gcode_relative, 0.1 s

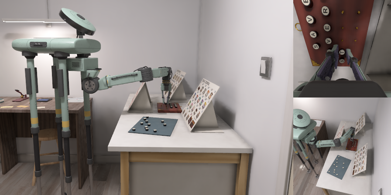R 635 471 48, 0 0 -100, -97 -26 0, 21. Base. Camera 1022 -1515 462, -26 95 -19, 96 27 1

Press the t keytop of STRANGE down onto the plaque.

G91 G1 X0.0 Y-0.2 Z2.1 A0.0 B0.0 C0.0 S8.3
